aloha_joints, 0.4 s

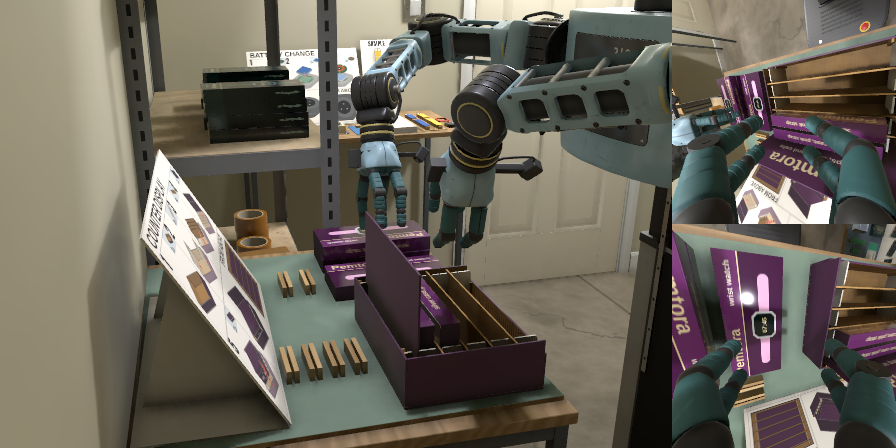R joints 96 66 -109 121 -84 59 141, 415 -168 137, 5 36 -93, -1 93 36, 87, tips 19 -52 132, 19 50 132, -19 51 132, -19 -50 132. L joints 111 56 -115 121 -60 51 130, 393 74 214, -6 -57 -82, 18 80 -57, 43, tips 19 30 131, 19 -30 131, -19 -29 131, -19 30 131. Torso joints 736. Base. Camera 749 890 525, -22 -92 -34, -97 24 -2
[1.937, 0.977, -2.001, 2.115, -1.041, 0.884, 2.269, 0.38, 0.019, 0.030, 0.131, 0.019, -0.030, 0.131, -0.019, -0.029, 0.131, -0.019, 0.030, 0.131, 1.683, 1.145, -1.896, 2.111, -1.462, 1.030, 2.464, 0.77, 0.019, -0.052, 0.132, 0.019, 0.050, 0.132, -0.019, 0.051, 0.132, -0.019, -0.050, 0.132, 0.736, 0.000, 0.000, 0.000]

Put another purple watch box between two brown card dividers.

[1.967, 0.533, -1.814, 1.816, -0.851, 1.035, 2.319, 0.39, 0.019, 0.030, 0.131, 0.019, -0.030, 0.131, -0.019, -0.030, 0.131, -0.019, 0.030, 0.131, 1.756, 1.148, -1.976, 1.902, -1.543, 1.288, 2.312, 1.00, 0.019, -0.064, 0.131, 0.019, 0.064, 0.131, -0.019, 0.064, 0.131, -0.019, -0.064, 0.131, 0.736, 0.000, 0.000, 0.000]
